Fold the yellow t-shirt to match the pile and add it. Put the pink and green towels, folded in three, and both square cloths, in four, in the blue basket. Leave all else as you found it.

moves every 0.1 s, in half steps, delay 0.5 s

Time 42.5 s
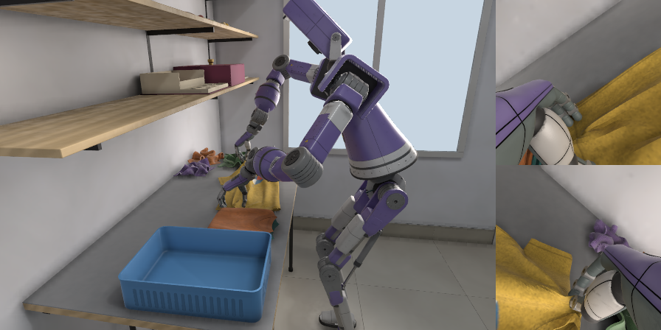C518 R492613634514599499401514506000t517548621i522559626m503554624r488551622e544506670 L481633543500600499600500494059t515490624i521416625m504416625r487415622e536571473

Li500498501
Lt501499500i500500501m500499500r500503500
Lt501493500i500504500m500501500r500507500
Lt501488499i500507499m500503500
Lt501484499i500509499m500504500
Lt501486498i500509499m500505499r500503500
Lt500489498i500508499m500507499r500504500
Lt500494499m500507500r500506500
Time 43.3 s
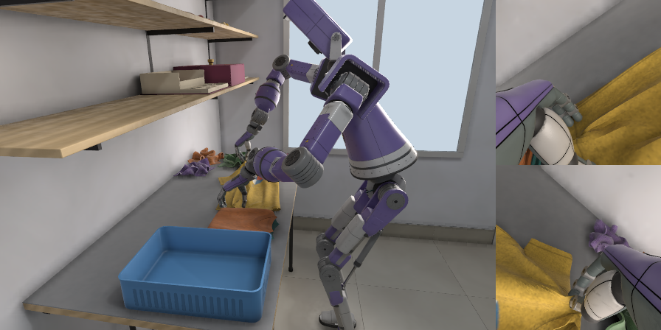C518 R492613634514599499401514506000t517548621i522559626m503554624r488551622e544506670 L481632543500600499600500494058t515490624i521417626m504417625r487418622e536571473

L503506499t500499500i500504500r500506500
Lt500499500i500504500m500504500r500505500
Li500504500r500504500
Lt500498500i500504500m500503500
Lt500493499i500507499m500504500r500502500
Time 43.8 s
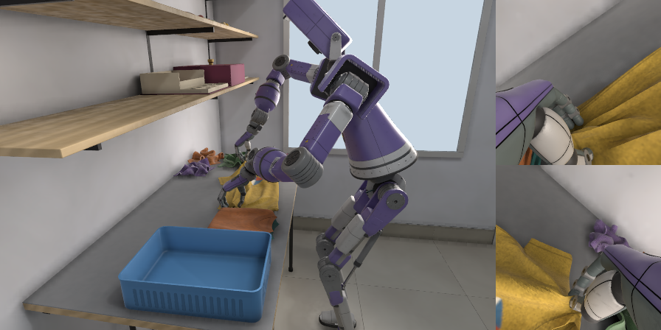C518 R492613634514599499401514506000t517548621i522559626m503554624r488551622e544506670 L481633543500600499600500494033t516473623i521427624m504424624r487426622e536571473

Lt500492499i500507499m500504500
Lt500492499i500507499m500504500r500502500
Lt500494499i500506500m500504500r500503500
Lt500495499m500504500r500504500
Lt500496499i500506499m500505500r500504500
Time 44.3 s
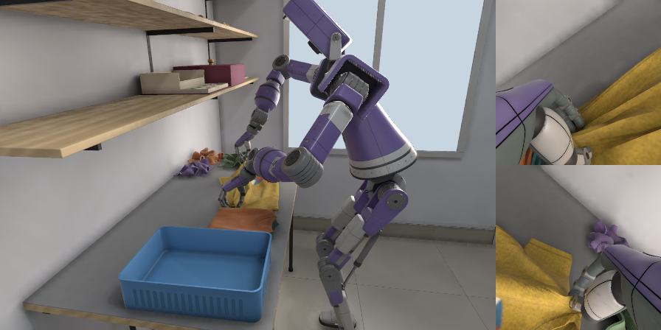C518 R492613634514599499401514506000t517548621i522559626m503554624r488551622e544506670 L481633543499600500600501494027t516471623i521430625m504428625r487432622e536571473

Lt500496499i500506498r500504500
Lt500496499i500506498m500504499
Li500505499r500502500
Lt500496499
L502506501m500503500r500501500
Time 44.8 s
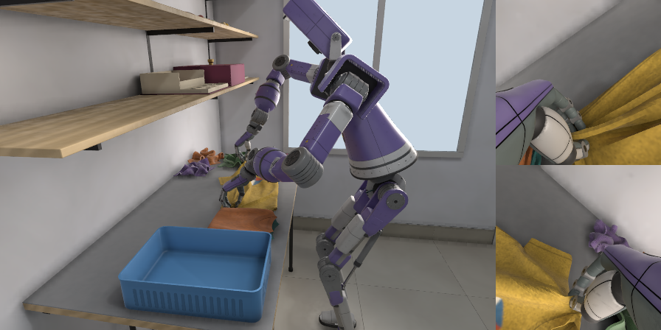C518 R492613634514599499401514506000t517548621i522559626m503554624r488551622e544506670 L481633543499600500600501494013t516463622i521436625m504433624r487436622e536571473

Li500503499r500502500
Lt500497499i500503499
Li500503500m500502500
Lt500497499r500501500
Li500503500m500502500
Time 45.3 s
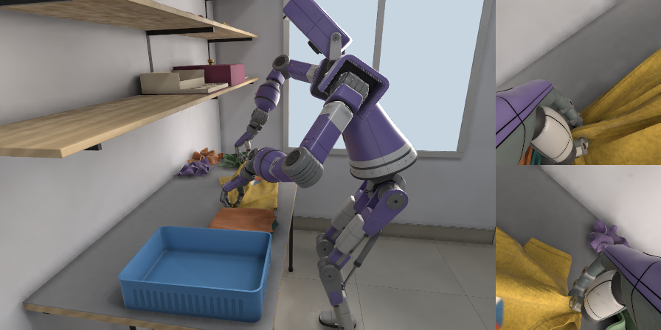C518 R492613634514599499401514506000t517548621i522559626m503554624r488551622e544506670 L481633543500600499600500494005t516460621i521441624m504438624r487440622e536571473

L504506499t500496499i500504499m500502500r500501500
Lm500502500r500501500
Lm500502500r500501500
Lt500496499r500501500
Li499504499m500502500r500501500
Lt500494499i499505499r500501500
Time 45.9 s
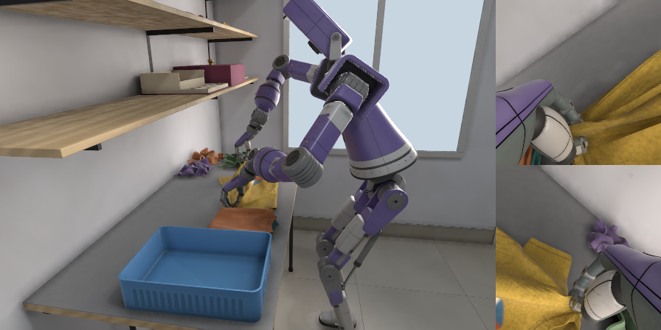C518 R492613634514599499401514506000t517548621i522559626m503554624r488551622e544506670 L481633543500600499600500494003t516459621i521442624m504440624r487442622e536571473

L507496498499500496500t501493498i500506498m500503499r500501500
L509486493500500494500t501492497i500507498m500504499r500502500
L507476492500500494500t501492497i500508498
L507470492500500494500
L509468493500500494500m500503499r500501500
L509470493498500493500t500490496i499508497r500501500
L506472494499500491500e490480492
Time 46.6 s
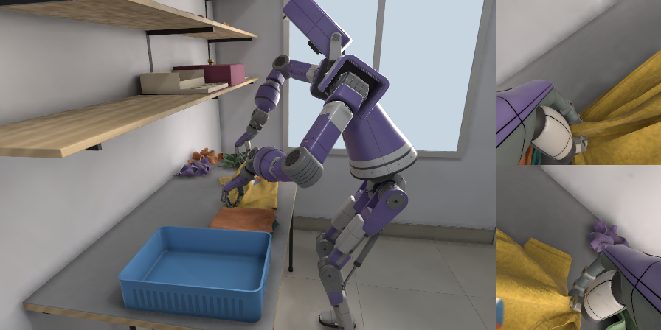C518 R492614634514599499401514506000t517548621i522559626m503554624r488551622e544506670 L482632542502600499600498494001t516458622i521442624m504442624r487444622e536570472

L506472494501500492500r500501500e491480490
R500500500 L506470494500500494500e493482491
L509472493500500494500
L507470492500498494500
L509472493498500493500
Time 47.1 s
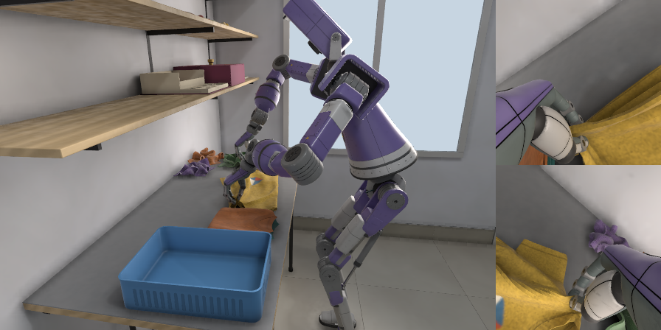C518 R492613634514599499401514506000t517548621i522559626m503554624r488551622e544506670 L484624540508600499600492494000t516458622i521443625m504443624r487446622e535566469

L506480496499500496500
hold
hold
hold
hold
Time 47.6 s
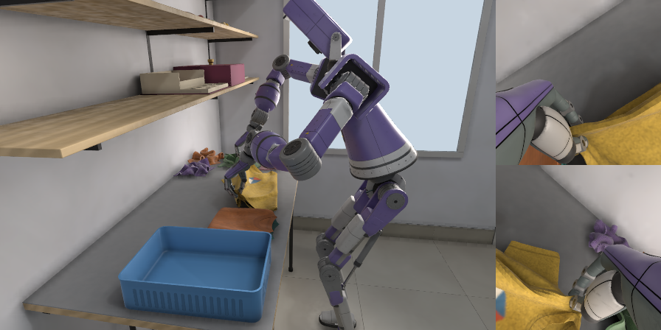C518 R492613634514599499401514506000t517548621i522559626m503554624r488551622e544506670 L487616538514599499599486495000t516458622i520443625m504444624r487447622e534562467

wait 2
R515474499500500494500e516484510 L513474498499500496500
R530450498500500489500e529462513 L527450495500500489500e498490495
R535440498498500489500e537458515 L536440494498500487500e491476488
R537448498498500487500e535462510 L538448495498500487500e489474490
R535450498500498487500e528460504 L534450495498500489500
R536458496501498485500 L534460495498502487500
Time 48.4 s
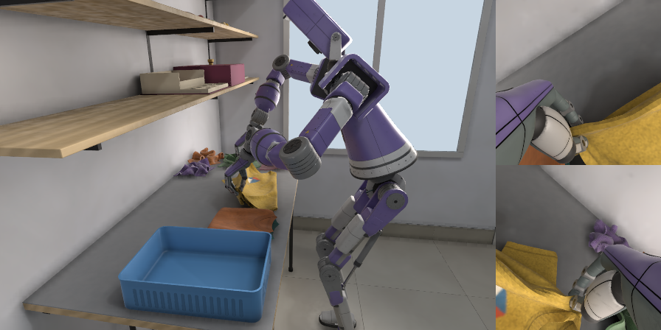C518 R493613634514599499401515506000t517548621i522559626m503554624r488551622e545505671 L487615538515599499599485495000t516458622i520443625m504444624r487447622e534561466

R537462496500500487500 L536464494498502487500
R537468498500500487500 L536468494500500487500
R537470498498500487500 L537470496500500489500
R537470498498500487500 L537472496498500489500
R537474498500500489500 L537476496498500487500
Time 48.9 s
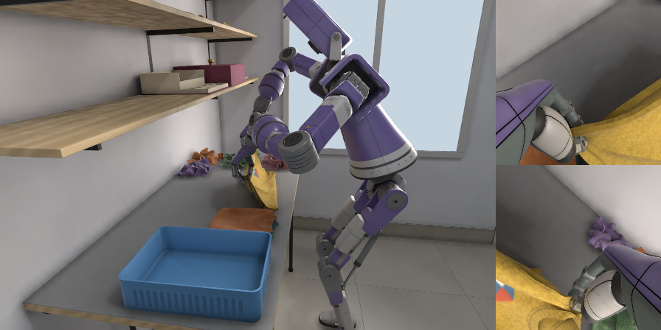C518 R502599633525597499403525505000t517548621i522559626m503554624r488550622e554494673 L497600537525597498597475495000t516458622i520443625m504444624r487447622e532555464

R537476498500500489500 L537478496500500487500
R539478497500500487500 L537480498500500489500
R539480497500500487500 L537484498498500489500e493482495
R537486498500500487500 L539488499498500487500e492474493
R534490499500500489500 L537492498500500489500e496482492
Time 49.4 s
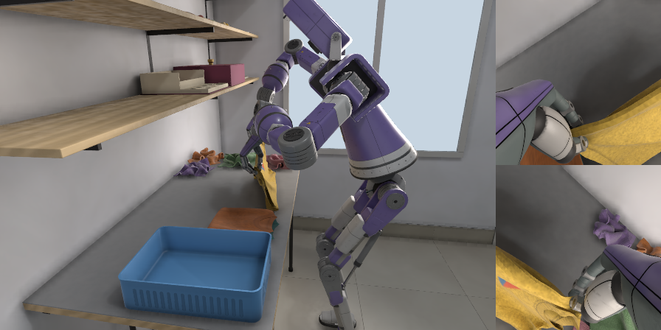C518 R513590632536593498407536505000t517548621i522559626m503554624r488550622e561487673 L507592536536593498593464495000t516458622i520443625m504444624r487447622e531553463

R522494499498500493500 L522496497500500494500
L507498498
hold
R500500500
hold
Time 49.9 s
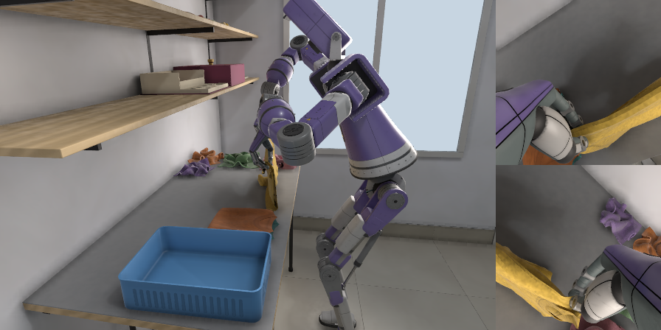C518 R523585632545589498411545505000t517548621i523559626m503553624r488550622e566484674 L518587535545589497589455495000t516458622i520443625m504444624r487447622e530549462

hold
hold
hold
hold
hold
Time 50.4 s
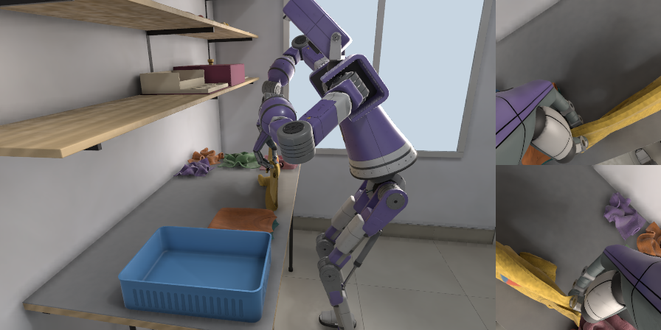C518 R525584632547588497412547504000t517548621i523559626m503553624r488550622e567484674 L520587535547588497588453495000t516458622i520443625m504444624r487447622e530549461

hold
hold
hold
hold
hold
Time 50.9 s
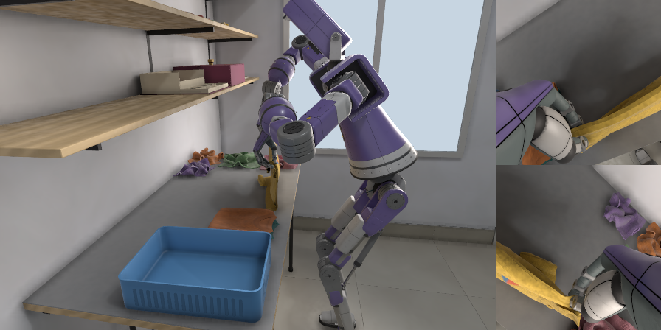C518 R525584632547588497412547504000t517548621i523559626m503553624r488550622e567484674 L520587535547588497588453495000t516458622i520443625m504444624r487447622e530549461

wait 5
R522510499501500498500 L509510499500500494500
R541518498501500496500 L517522500500500489500
R537524496502500494500 L517528500498500487500
R524526498500500494500 L511530500500500489500
R509530499 L503532499
R496530501 L494532500499500502500
R478524503501500503500r500499500 L487530500500500506500
R465518502501500504500 L480526501501500509500
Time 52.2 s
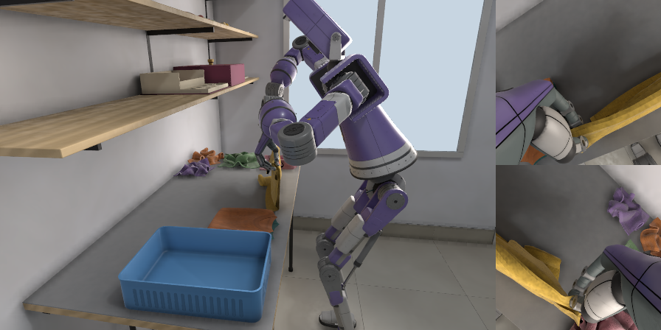C518 R531587631549587498413549505000t517548621i523559626m503553624r488550622e568485675 L523591535552585497585448495000t516458622i520443625m504444624r487447622e531550461

R454514503501500504500 L470526500501500509500
R450514503500500506500 L465528502501500509500
R453520502500500506500 L465530502501500509500
R454528503500500506500e473530499 L465536502501500509500
R458534504502500507500e477540505 L465540502501500509500
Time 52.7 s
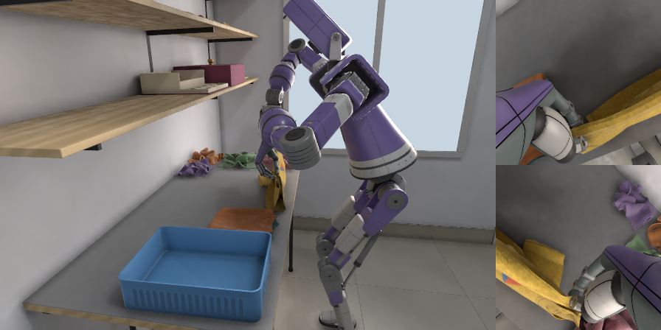C518 R529594631549587498413549505000t517548621i523559626m503553624r488550622e562489675 L520599535551586497586449495000t516458622i520443625m504444624r487447622e533553461

R460540505501500509500 L465544502499500508500
R461544503499500508500 L465544502499500508500
R461544503499500508500 L465542502502500507500
R461546501501500509500e473546497 L466540501502498507500
R463544502501500509500e482550502 L465534502501498509500e501504504
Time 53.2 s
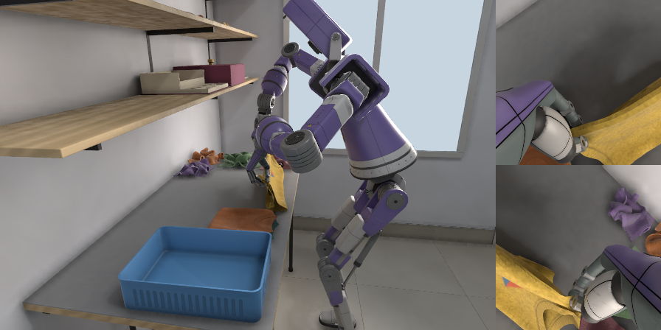C518 R516600632545589498411545505000t517548621i523559626m503553624r488550622e554495673 L511608535545589498589455495000t516458622i520443625m504444624r487447622e534556462

R464540504499500508500e485544501 L463528502501500509500e495506509
R464538504499500508500 L463522502499500508500
R467534503502502507500 L465518502500500506500
R468530501501500509500 L465516502502500507500
R468532501499500508500 L468520501502500507500
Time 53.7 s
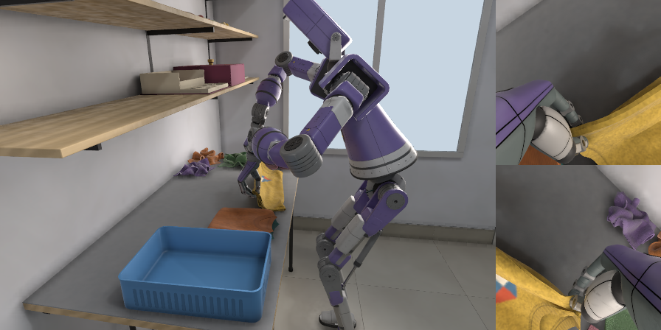C518 R505612633539592499408539505000t517548621i523559626m503553624r488550622e546505671 L501619536539592498592461495000t516458622i520443625m504444624r487447622e534560465

R467534503500500506500 L468520501499500508500
R467532503502500507500 L470522502499500508500
R468530501502500507500 L472522501502500507500
R470524502500500506500 L474520501502500507500
R474518501500500506500 L477516500500500506500
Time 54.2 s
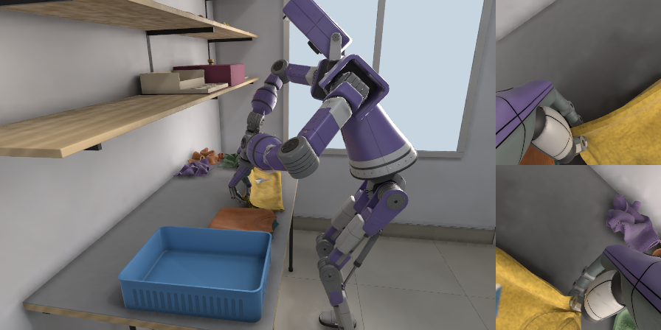C518 R496622633532595498406532505000t517548621i523558626m503553624r488550622e541513669 L492624536533594498594467495000t516458622i520443625m504444624r487447622e532562468

R480514501 L482512502
R487510502 L487508502
R491504501499500502500 L492504499
hold
L500500500
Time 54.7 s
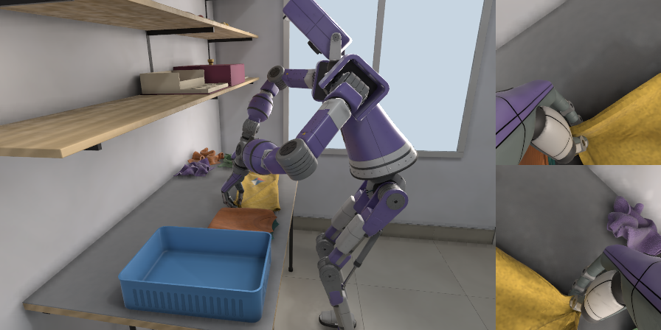C518 R488629634527596499404527505000t517548621i523558626m503553624r488550622e537520665 L484630537527596498596473494000t516458622i520443625m504444624r487447622e532564471

hold
hold
hold
hold
hold
hold
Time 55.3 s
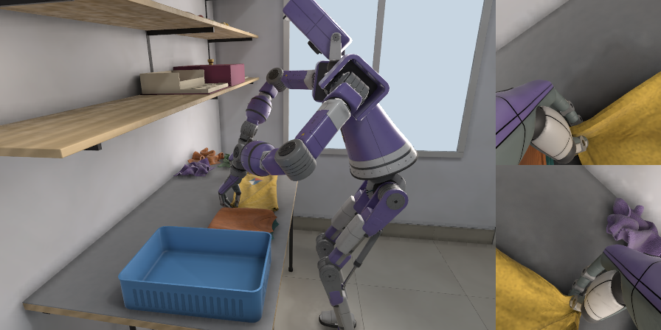C518 R486631634526596499404526505000t517548621i523558626m503553624r488550622e536521664 L482631537527596498596473495000t516458622i520443625m504444624r487447622e531565472

hold
R500496500 L498498499
R498494499t502524486i497478490m502492496r500502500 L496496499t501493498i500506498m500501500r500499500
Rt500504497i498491496m501501499r500508500 L496494501t500505501i500497500m500495501r500492500
R497498501t498481503i498508499m501513501r500514500 Lt499515502i500489500m500488501r500489500
Rt497476503i498511499m500515500r500518500 Lt499518502i500488501m500488501r501491499
R498496499t498485504i499501500m500504501r500503500 L498498499t499507502i500497501m500498501r500496500
R496484501501500503500t499493501i500501500m500502500r500502500 L494486500501500504500t500505500i500497500m500498500r500494500
R491472501502500507500t500497500i500501500m500502500r500502500 L490472499502500507500t500502500
R494464500501502509500t500492500i500510500m500509500r500511500 L492462499501500509500t500508500i500491500m500491500r500490500
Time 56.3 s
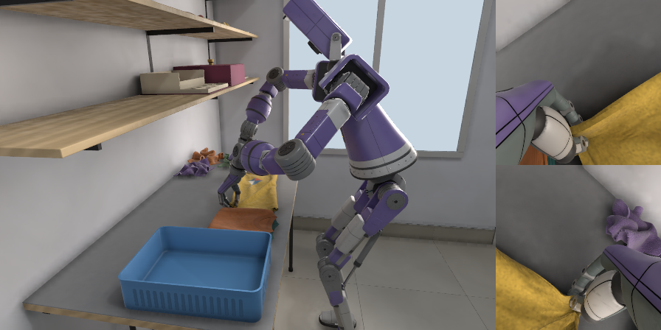C518 R486630634526596499404526505000t517545621i522559625m504557625r488557622e536521664 L481630537527596498596473495009t516463623i521440625m504439625r487440622e531564472

R496460499500500506500t500499500i500502500m500501500r500502500 L496458501499498508500t500502500i500498500m500498500r500498500
R503458499499492504500t500496500i500505500m500504500r500505500 L501458503500496506500t500506500i500495500m500495500r500495500e494482492
R507456498501484504500i500501500m500501500r500501500 L508458503501496504500t500502500i500499500m500499500r500498500
R516454497501480504500t500492500i500508500m500508500r500508500 L513454505501494503500t500508500i500493500m500493500r500492500
R525454496499480504500t500498500i500501500m500502500r500501500 L519452507499494502500t500502500i500498500m500498500r500498500
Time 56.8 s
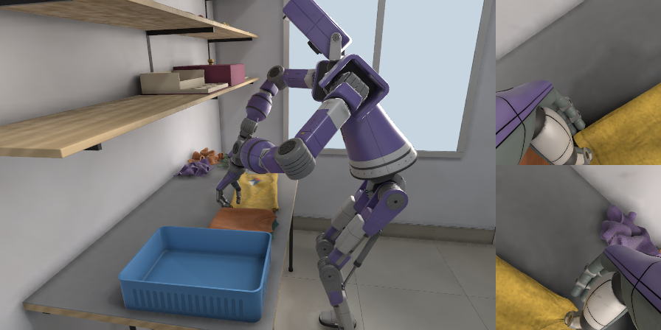C518 R484626634523597499403523506024t515527624i521566625m504566625r488566622e537519665 L480626537523597499597477494027t515474624i521432625m504432625r488432621e531564471

R532450494499480504500t500494500i500505500m500506500r500506500 L526450511499494504500t500506500i500493500m500494500r500494500
R536448494499480502500t500498500i500501500m500501500r500501500 L531448513501494504500t500502500i500498500m500498500r500499500
R545446493499480502500t500493500i500507500m500507500r500507500 L539442516501494504500t500507500i500493500m500493500r500493500
R552446491499480502500t500499500i500502500m500501500r500501500 L545442516499494502500t500502500i500499500m500498500r500498500
R561442490499480502500t500494500i500506500m500506500r500506500 L553440519499494502500t500506500i500494500m500494500r500494500
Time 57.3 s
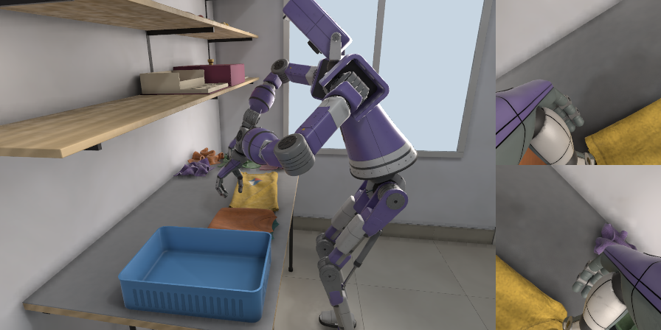C518 R487612633518598501402518493040t515519625i521574625m504574625r488575622e544509671 L482613538518598500598482499044t515483624i521424625m504424625r487423621e530559469

R558444491499482502500t500490500i500510500m500510500r500510500 L551444518499496502500t500508500i500492500m500492500r500492500e483492513
R538464495499488502500i500510500r500510500 L534464512499498502500e486492510
R514488497
hold
hold
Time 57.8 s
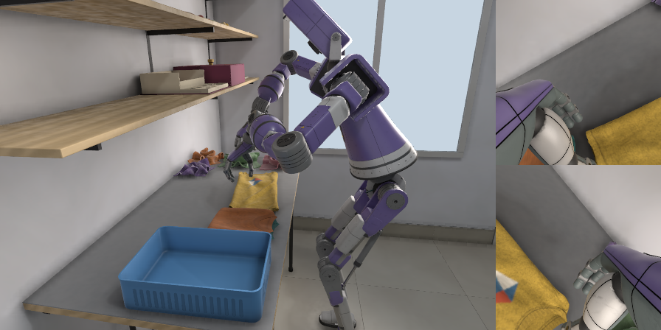C518 R499598632514599504404515475049t515515625i521579625m504579625r487579622e558500677 L493598542514599501599486505055t514488624i521418625m504418625r487417622e528558470

hold
L500498500
R499500502
hold
hold
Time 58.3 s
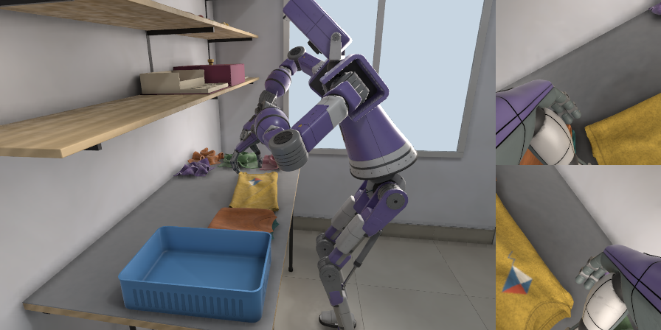C518 R504593631513599504406514470069t514505625i521589625m504589625r487589622e563497679 L497593544513599501599487506070t514495624i521411625m504411625r487410622e526557471

R500498500
hold
hold
hold
R499500508502502501500
R499498521504504501500
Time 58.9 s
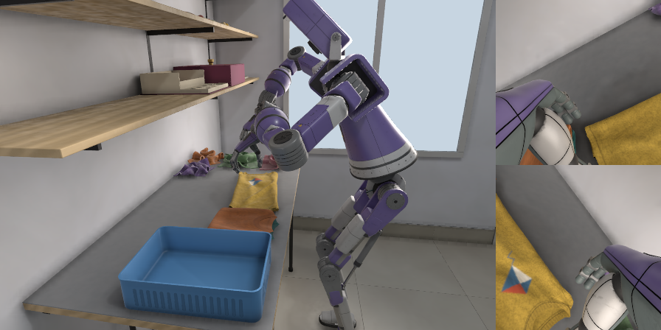C518 R504593631513599504406514470069t514505625i521589625m504589625r487589622e563497679 L497593544513599501599487505070t514495624i521411625m504411625r487410622e526557471

R498494535504506501500
R500492547506508502500
R501490558506510502500
R505490570508512503500
R508492577508514503500e553512519
R513494581506516500500e558518521
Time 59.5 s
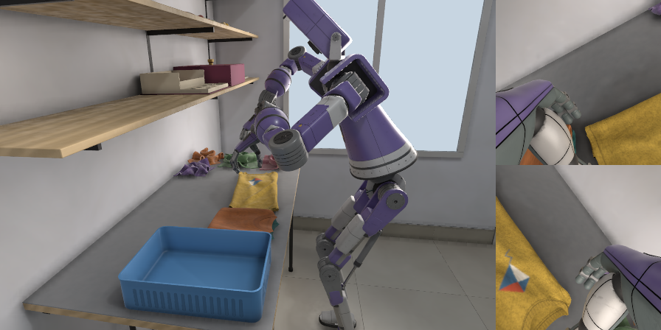C518 R504593633513599506405514471069t514505625i521589625m504589625r487589622e564497679 L497593544513599501599486505070t514495624i521411625m504411625r487410622e526557471

R518498581504516499500e559524519
R524502576503516499500e562530518
R530512566499514497500e560538515
R529520555495512496500e559548515
R528530540493506495500e553562513
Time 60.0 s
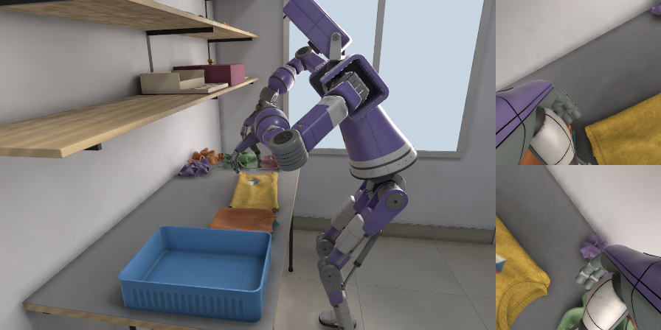C518 R505590651511599510402513483069t514505625i521589625m504589625r487589622e578499684 L497593544514599501599486505070t514495624i521411625m504411625r487410622e526557471

R524536521489502496500e542570508
R517546500485496495500e527580508
R506552479482488496500e517592500
R495556456482482498500e501596496
R482550436481474500500e484588492
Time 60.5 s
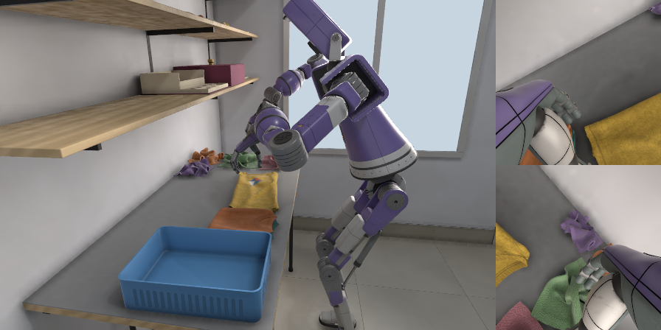C518 R512593669514599507401515495069t514505625i521589625m504589625r487589622e594510689 L497593544513599501599487505070t514495624i521411625m504411625r487410622e526557471

R469544415480466503500e462586487
R461538401482460504500e449580482
R454526390483456507500e434572476
R451516383484450509500e423560472
R451506381488448510500e415546470
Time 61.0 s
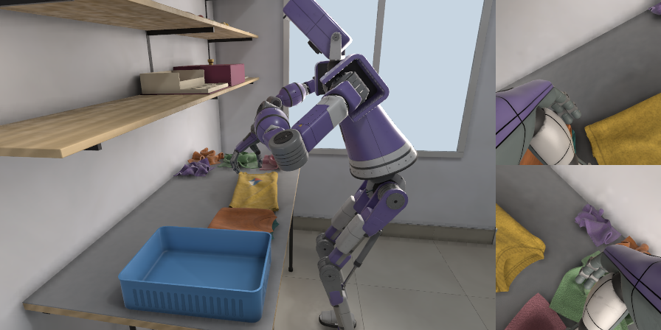C518 R514606663518598493403516483069t514505625i521589625m504589625r487589622e596534688 L497593544513599501599487505070t514495624i521411625m504411625r487410622e526557471

R453496381493446513500e411532468
R458488387495446515500e410520466
R463482391496446516500e412508462
R467478401501448515500e416496461
R473478416503454514500e424488464
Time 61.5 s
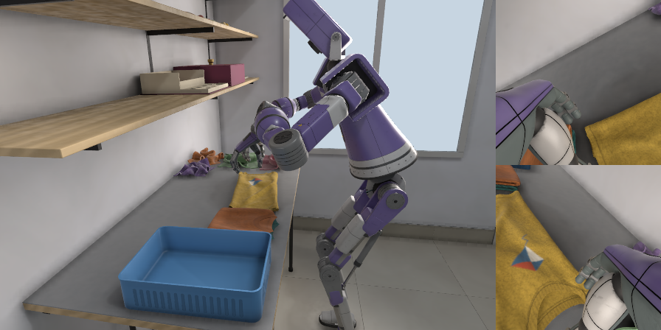C518 R503614635518597484418506443069t514505625i521589625m504589625r487589622e578552682 L497593544513599501599487505070t514495624i521411625m504411625r487410622e526557471

R479478427503458514500e432482465
R484480437505460515500e439478468
R485480448506464513500e445476470
R490484458507470509500e454478473
R491486467506476508500e466480477
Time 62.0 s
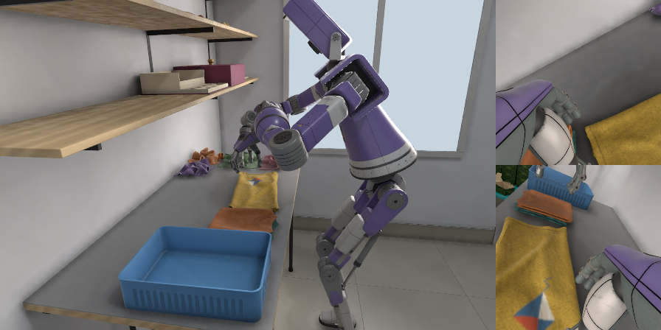C518 R493610606512599490455496411069t514505625i521589625m504589625r487589622e555553672 L497593544513599501599487505070t514495624i521411625m504411625r487410622e526557471

R494490476504482506500e474484482
R497494486503488503500e484490490
R498496493501494503500e491494495
hold
hold
